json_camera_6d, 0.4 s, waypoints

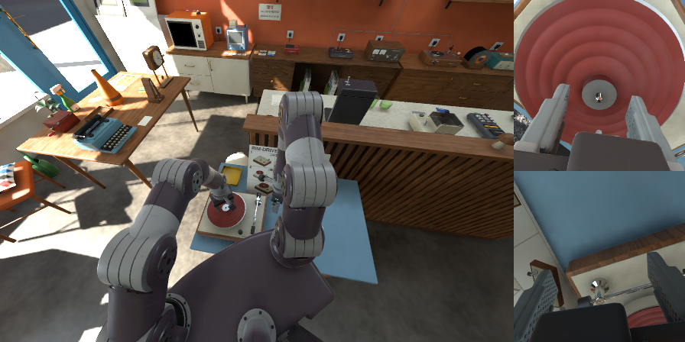R 97 140 805, 0 59 81, -32 77 -56, 94. L -157 170 846, 0 58 81, 87 -40 29, 60. Base. Camera 922, 0 -58 -81
{"right": {"position": [0.097, 0.140, 0.805], "rotation": [0.948, 0.258, -0.185, -0.318, 0.768, -0.556], "gripper": 0.094}, "left": {"position": [-0.157, 0.170, 0.846], "rotation": [-0.493, -0.709, 0.504, 0.870, -0.399, 0.290], "gripper": 0.060}, "base": [0.000, 0.000, 0.000]}

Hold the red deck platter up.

{"right": {"position": [0.097, 0.140, 0.805], "rotation": [0.948, 0.258, -0.185, -0.318, 0.768, -0.556], "gripper": 0.094}, "left": {"position": [-0.158, 0.185, 0.865], "rotation": [-0.493, -0.711, 0.502, 0.870, -0.401, 0.288], "gripper": 0.060}, "base": [0.000, 0.000, 0.000]}
